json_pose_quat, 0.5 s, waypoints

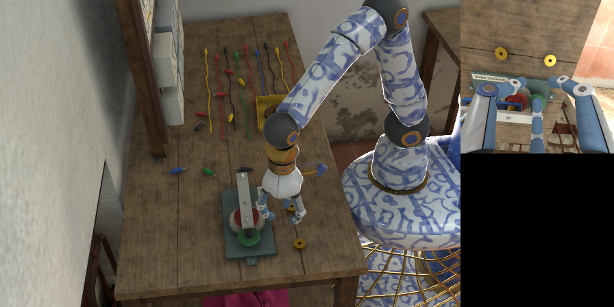R 412 136 103, -1 0 -100, 48 88 0, 41, tips 0 -29 146, 25 14 147, -25 14 147. Base. Camera 605 931 1037, -8 -74 -67, -98 18 -8
{"arm": {"position": [0.412, 0.136, 0.103], "rotation": [0.003, -0.245, -0.970, 0.001], "gripper": 0.041, "thumb": [0.000, -0.029, 0.146], "index": [0.025, 0.014, 0.147], "middle": [-0.025, 0.014, 0.147]}, "base": [0.000, 0.000, 0.000]}

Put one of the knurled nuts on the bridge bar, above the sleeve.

{"arm": {"position": [0.378, 0.167, 0.042], "rotation": [-0.001, -0.010, -1.000, 0.001], "index": [0.025, 0.014, 0.146], "middle": [-0.025, 0.014, 0.146]}}
